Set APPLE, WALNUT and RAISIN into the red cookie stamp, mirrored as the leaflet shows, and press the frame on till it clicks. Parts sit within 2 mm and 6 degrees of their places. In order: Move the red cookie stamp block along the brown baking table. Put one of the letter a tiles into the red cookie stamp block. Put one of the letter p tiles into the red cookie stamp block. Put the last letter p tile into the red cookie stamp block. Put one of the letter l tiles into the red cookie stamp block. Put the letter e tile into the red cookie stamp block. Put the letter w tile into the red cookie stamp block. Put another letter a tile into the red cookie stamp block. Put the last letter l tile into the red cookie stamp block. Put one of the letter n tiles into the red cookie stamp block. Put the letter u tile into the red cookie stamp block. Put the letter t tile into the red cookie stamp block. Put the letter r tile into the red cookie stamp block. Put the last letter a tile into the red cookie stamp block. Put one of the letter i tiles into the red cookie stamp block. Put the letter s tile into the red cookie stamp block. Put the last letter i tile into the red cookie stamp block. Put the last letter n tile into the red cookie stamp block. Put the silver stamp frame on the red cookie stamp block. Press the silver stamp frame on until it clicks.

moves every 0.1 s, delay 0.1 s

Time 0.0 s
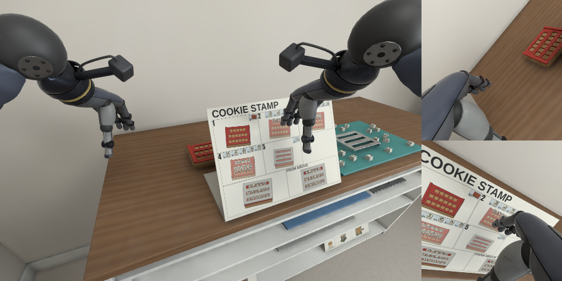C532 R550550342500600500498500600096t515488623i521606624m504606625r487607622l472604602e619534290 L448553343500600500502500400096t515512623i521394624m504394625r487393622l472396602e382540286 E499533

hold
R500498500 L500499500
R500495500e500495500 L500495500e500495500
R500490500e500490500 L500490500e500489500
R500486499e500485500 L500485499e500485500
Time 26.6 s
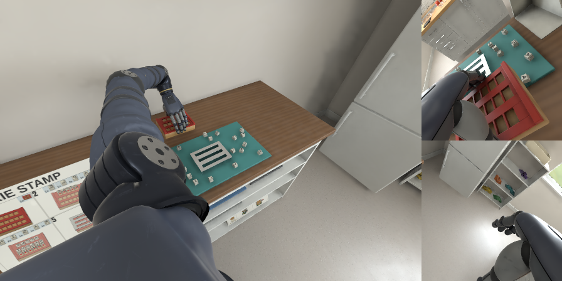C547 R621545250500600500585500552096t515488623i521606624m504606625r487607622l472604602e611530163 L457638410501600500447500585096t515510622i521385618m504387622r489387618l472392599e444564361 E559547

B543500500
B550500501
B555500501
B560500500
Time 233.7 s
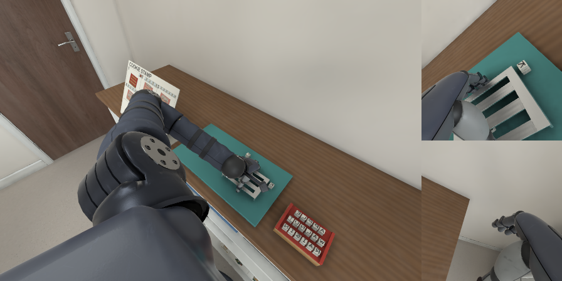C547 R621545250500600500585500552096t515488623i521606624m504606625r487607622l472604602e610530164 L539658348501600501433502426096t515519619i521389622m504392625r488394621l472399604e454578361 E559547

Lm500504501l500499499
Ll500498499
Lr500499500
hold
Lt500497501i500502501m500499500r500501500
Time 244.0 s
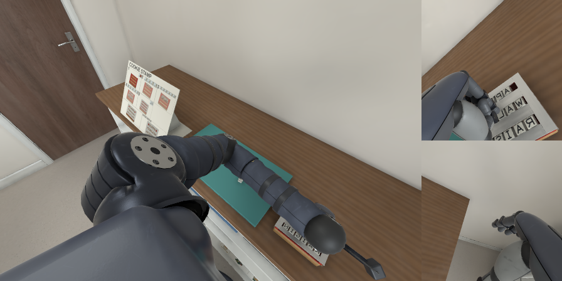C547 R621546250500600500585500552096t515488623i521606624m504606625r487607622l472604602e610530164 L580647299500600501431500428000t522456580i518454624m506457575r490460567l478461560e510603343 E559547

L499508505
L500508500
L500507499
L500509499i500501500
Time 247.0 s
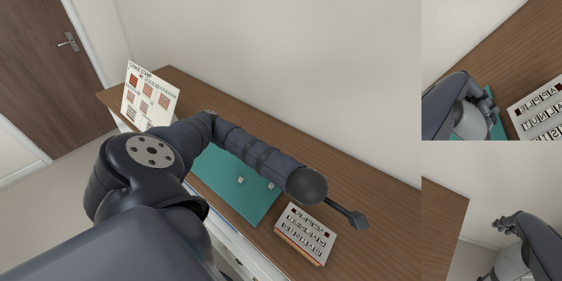C547 R621546250500600500585500552096t515488623i521606624m504606625r487607622l472604602e610530164 L569627314500600500431500428000t521455584i517448626m506457577r490460567l478461560e498592356 E559547

Lt495553534i502456498m498448544r497456553l497475546
Lt496547517i505469496m499448527r498438542l493441539
Lt498529502i504483496m500466508r499447518l493440518
Lt500512498i503493498m500482500r500470500l498459496
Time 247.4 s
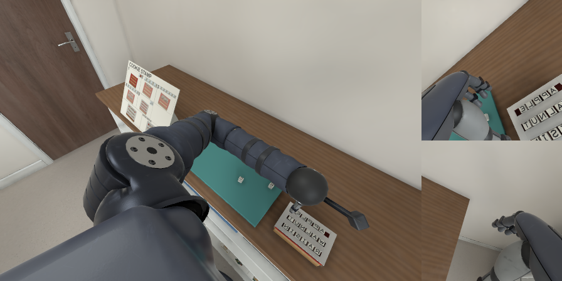C547 R621546250500600500585500552096t515488623i521606624m504606625r487607622l472604602e610530164 L569627314500600500431500428088t515505625i519399625m504406626r488413624l473423610e498592356 E559547

Lr500487498l500485494
Lt500502499l501493496
hold
hold
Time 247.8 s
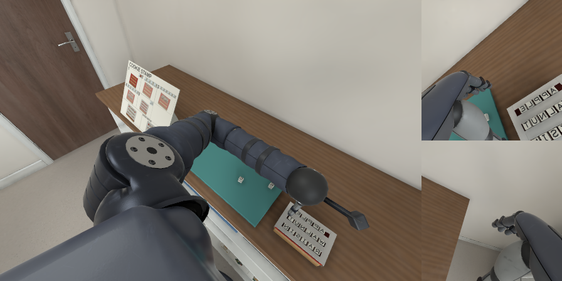C547 R621546250500600500585500552096t515488623i521606624m504606625r487607622l472604602e610530164 L569627314500600500431500428096t515512623i521398625m504394625r488393622l472398603e498592356 E559547

hold
hold
hold
hold
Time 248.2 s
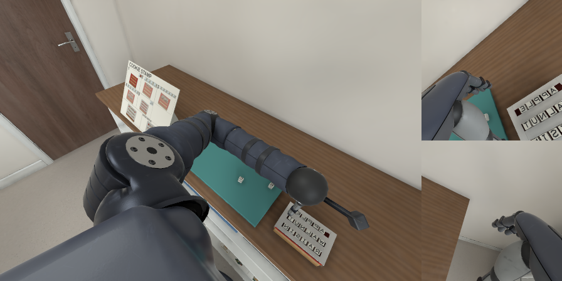C547 R621546250500600500585500552096t515488623i521606624m504606625r487607622l472604602e610530164 L569627314500600500431500428096t515512623i521398625m504394625r488393622l472397603e498592356 E559547

hold
hold
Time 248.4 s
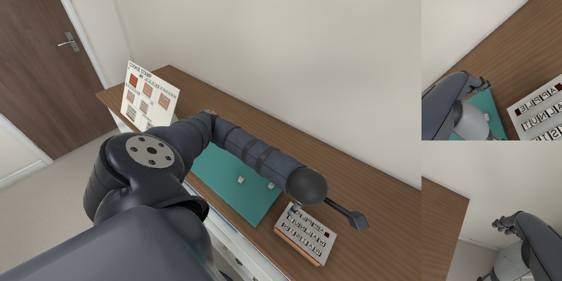C547 R621546250500600500585500552096t515488623i521606624m504606625r487607622l472604602e610530164 L569627314500600500431500428096t515512623i521398625m504394625r488393622l472397603e498592356 E559547

hold
hold
hold
hold
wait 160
done
